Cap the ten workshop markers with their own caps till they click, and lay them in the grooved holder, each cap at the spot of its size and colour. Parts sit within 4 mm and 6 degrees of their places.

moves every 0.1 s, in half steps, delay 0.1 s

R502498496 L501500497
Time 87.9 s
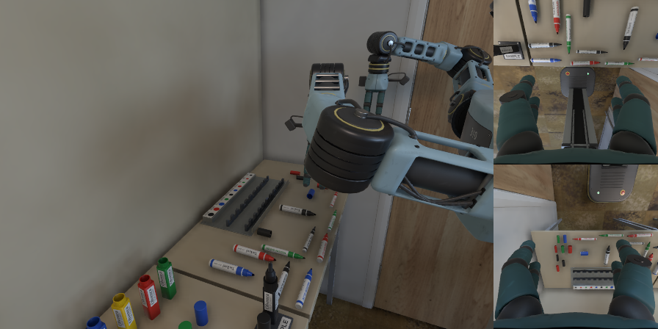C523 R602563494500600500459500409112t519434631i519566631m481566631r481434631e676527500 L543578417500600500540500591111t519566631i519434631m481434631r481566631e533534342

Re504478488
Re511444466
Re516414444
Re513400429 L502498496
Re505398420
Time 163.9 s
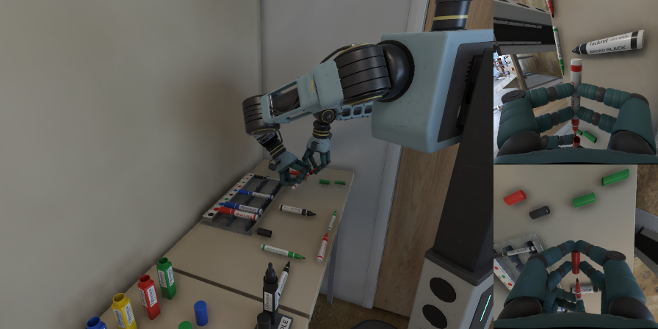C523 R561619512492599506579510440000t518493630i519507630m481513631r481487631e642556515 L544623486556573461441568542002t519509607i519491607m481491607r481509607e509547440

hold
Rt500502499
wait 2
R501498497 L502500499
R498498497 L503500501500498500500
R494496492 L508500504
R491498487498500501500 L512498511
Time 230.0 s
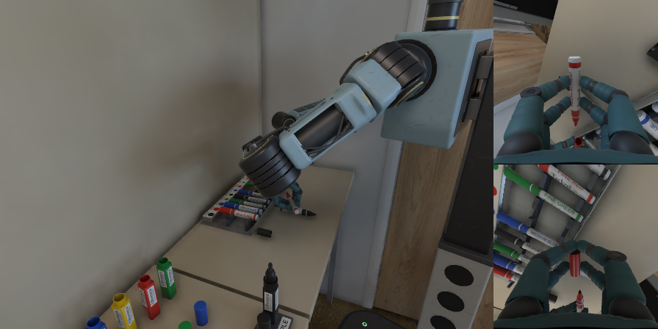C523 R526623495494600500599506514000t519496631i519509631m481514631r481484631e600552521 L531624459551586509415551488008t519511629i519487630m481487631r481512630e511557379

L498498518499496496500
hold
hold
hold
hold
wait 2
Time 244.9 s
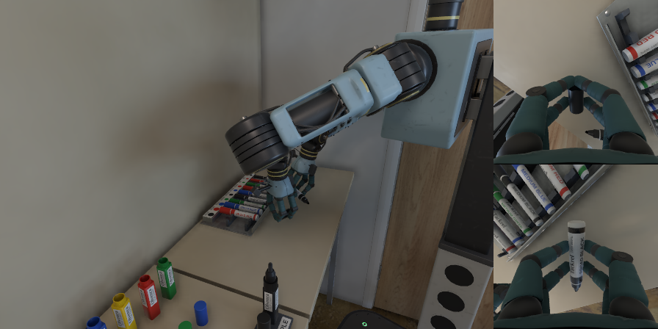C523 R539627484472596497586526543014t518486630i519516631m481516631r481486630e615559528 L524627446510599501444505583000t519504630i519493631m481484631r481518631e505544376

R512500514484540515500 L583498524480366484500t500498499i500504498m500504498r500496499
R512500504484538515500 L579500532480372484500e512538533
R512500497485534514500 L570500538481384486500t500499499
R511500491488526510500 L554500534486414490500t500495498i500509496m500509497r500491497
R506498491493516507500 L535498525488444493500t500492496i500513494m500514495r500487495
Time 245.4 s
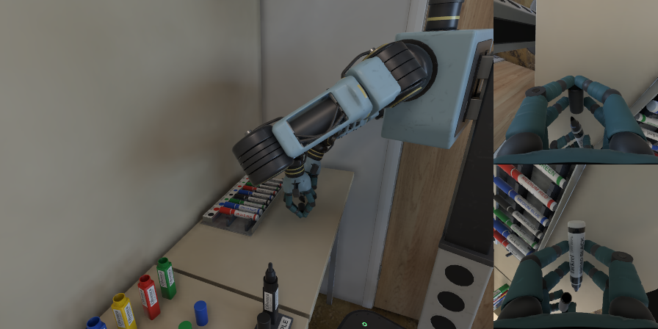C523 R541627485461592496591539516014t518486630i519516631m481516631r481486630e624563529 L540627452520598502402520508000t519505630i519492631m481483631r481519631e507551381

L518498512495470496500
R502500496t500537473i500449444m500449445 L508498504r500487496
L503500501500496500500t500492497
hold
hold
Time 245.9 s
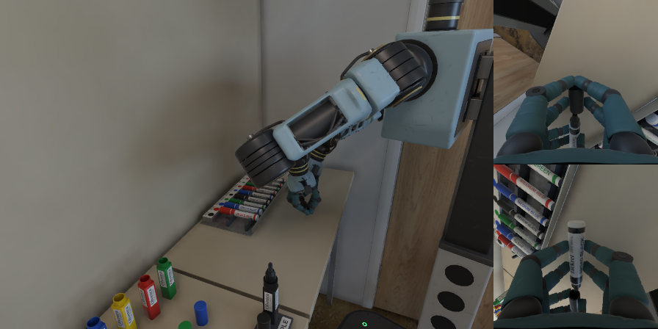C523 R541627484459591496591541510014t519486630i519516631m481516631r481486630e626564529 L543627454522598502403522489000t519504630i519493630m481484630r481518631e508554383

hold
R502498499498500501500 L504500502i500513494
R501500494497500499500 L505500504t500495497i500509496m500509497r500491497
R502500489497498499500 L505500511t500498499i500504499m500504499r500496499
R503500483 L503500515t500499499
R503500479 L502500521503500501500i500504498
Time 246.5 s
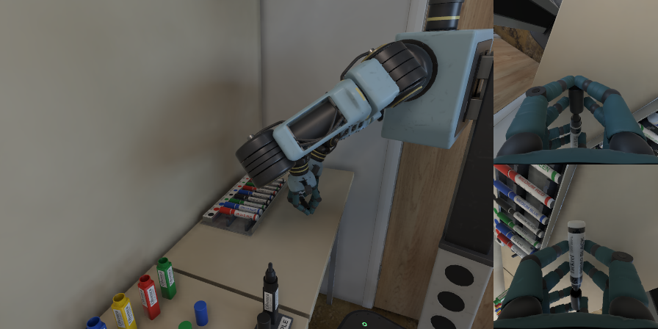C523 R541628483459591494591541510014t519486630i519516631m481516631r481486630e626564529 L544628456521598502403522489000t519504631i519492631m481484631r481519631e509555384

R505498478 L500500519504498499500t500495498i500509496m500509497r500491497
R503498479 L500500519506498501500t500492496i500513494m500513495r500486495
R504498481 L501500516506498501500
R504500481 L499500517506500501500
R504500481 L500500519
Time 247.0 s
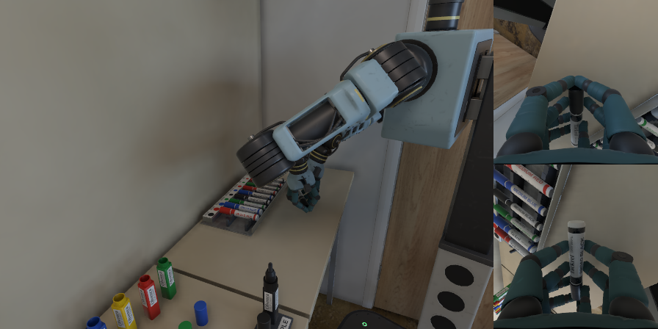C523 R541628480459591494591541511014t519486630i519516631m481516631r481486630e625565527 L544628459521598505403522489000t519504630i519493631m481484631r481518631e509555386

R503498479498500501500 L500498519t500492496i500513494
R505498478 L500498519
Rt500538470i500449446m500449446r500549448 L499496517
L500496514t499492497
R503496486 L501496509
R502496492 L503496501
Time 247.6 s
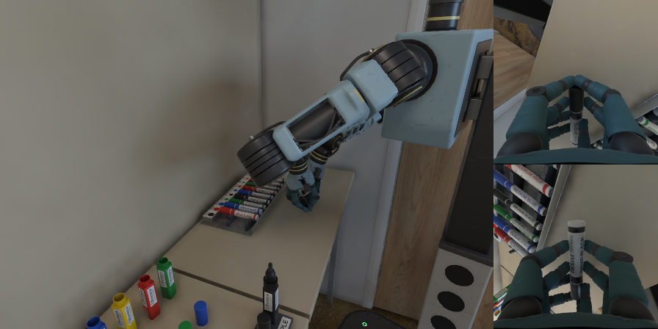C523 R541628479459591496590541511014t519486629i519516631m481516631r481486630e625566526 L543628460521598504403522489000t520504630i519493630m481484631r481518631e509556387

R501496502 L503496493
R500498507 L502496489
R501498509 L502498489
Lt500493497i500511495m500511496r500489496
Lt500492497i500512495m500512496r500488496
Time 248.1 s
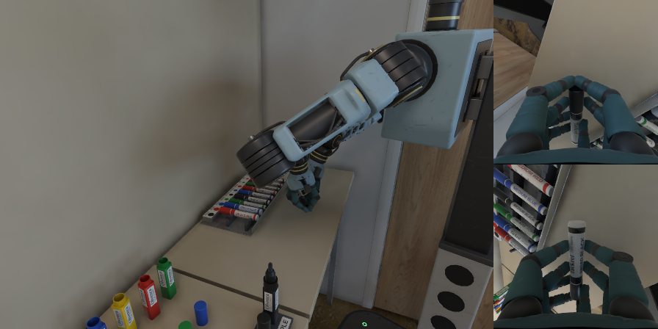C523 R541628479459591493590541511014t519486629i519516631m481516631r481486630e625565527 L543628459521598506403522490000t519504631i519493631m481484631r481518631e509555386

Lt500492496i500513494m500513495
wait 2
L503496483t500495497i500510495m500511496r500489496
L503488472t500505499i500500498m500503498r500496498
L501472461t500517501i500487500m500495500r500504500
L498458461t500520501i500482501m500492501r500506501
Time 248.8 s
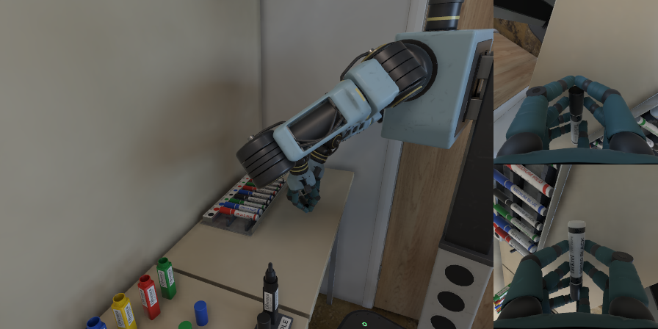C523 R541628480459591493590541510014t519486629i519516631m481516631r481486630e626565527 L544627458521598506403522490000t519505630i519493630m481484631r481518631e509555384

L496458472i500484501m500491501r500507501
L497470485t500507500m500494500r500504500
L499484496m500498500r500502500
Li500499500
hold
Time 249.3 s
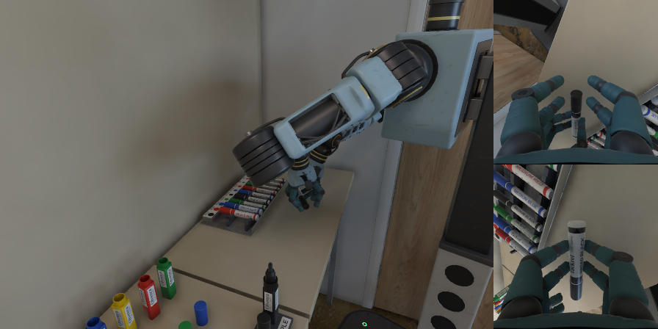C523 R541628480459591494590541510014t519486629i519516631m481516631r481486630e626565527 L543621453521598506403522490032t519524631i519475631m481475631r481525631e507551379

L502498499
hold
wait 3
B500501506
B500502516
B500503530
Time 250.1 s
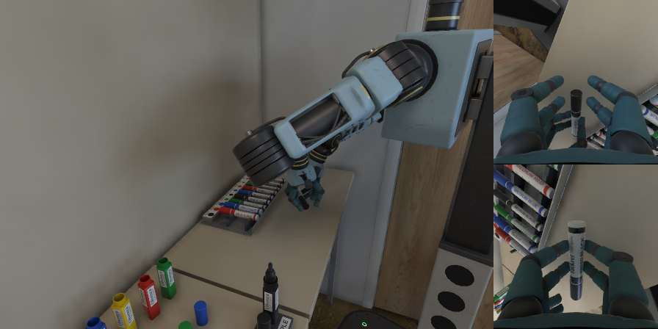C523 R541628480459591493590542511014t519486629i519516631m481516631r481486630e625565527 L542620452521598506403522489033t519524631i519475631m481475631r481525631e508551378

B500505541
B500506552
B500507561
B500508570
B500509576
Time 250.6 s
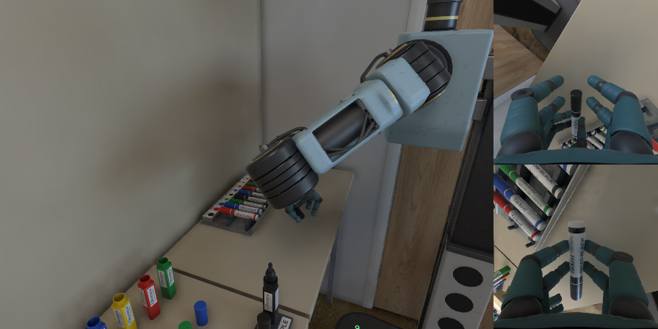C523 R531628463461591486587541527014t519486629i519516631m481516631r481486630e608565525 L537621436520598510406522472033t519524631i519475631m481475631r481525631e514551360

B499510580
B499510582
B499510583
B500509581
B500509577
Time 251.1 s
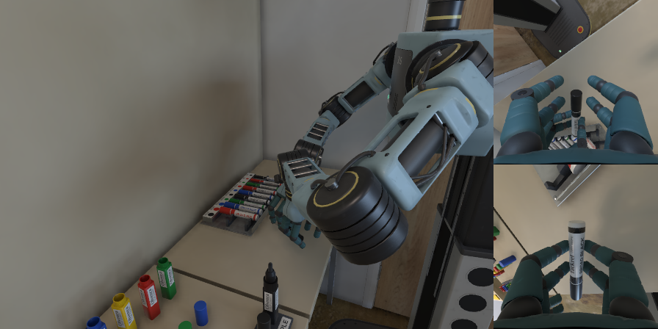C523 R521628432466591476576541550014t519486629i519516631m481516631r481486630e577565514 L534621408516598515418522447033t519524631i519475631m481475631r481525631e534551329

B500508571
B500507564
B500506556
B500506546
B500504534
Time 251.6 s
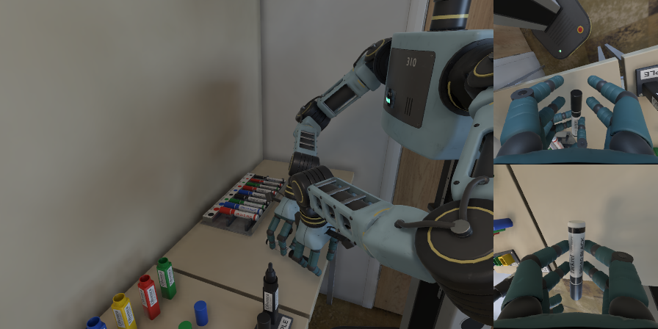C523 R519628406473591469562541566014t519486629i519516631m481516631r481486630e554565498 L538621386512598518433522429033t519524631i519475631m481475631r481525631e557551308

B500503521
B500501509
hold
hold
hold
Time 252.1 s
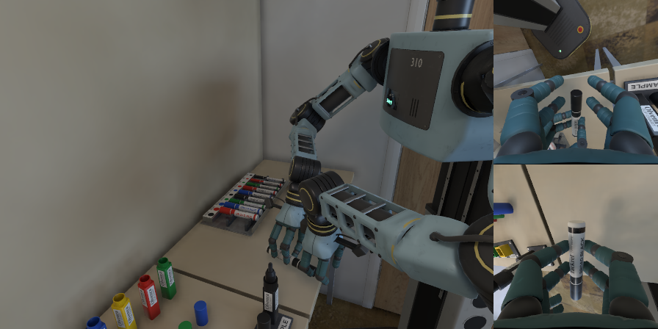C523 R520628400474591467559541570014t519486629i519516631m481516631r481486630e549565492 L540620381511598519437522426033t519524631i519475631m481475631r481525631e565551303

hold
hold
R499498503499504498500 L506494501498500501500
R498496508499510496500 L507486503497500502500
R488492522502534484500 L514470503493500504500
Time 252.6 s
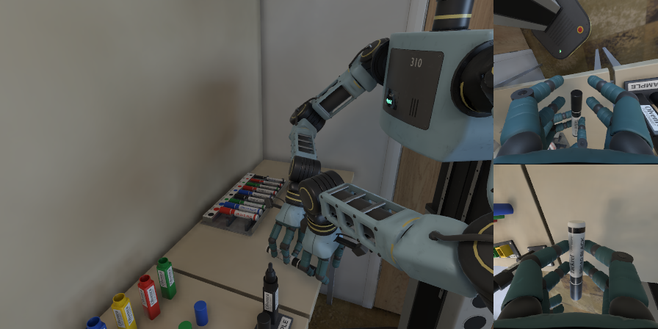C523 R519628400474591467559541569014t519486629i519516631m481516631r481486630e549565492 L540620381511598519436521426033t519524631i519475631m481475631r481525631e565551303

R478486539501558473500 L518460505492500506500
R465482556505588463500 L519460504492500506500
R459478568507606460500 L515470505
R454478576511620459500 L509482503497500502500
R452478577514626462500
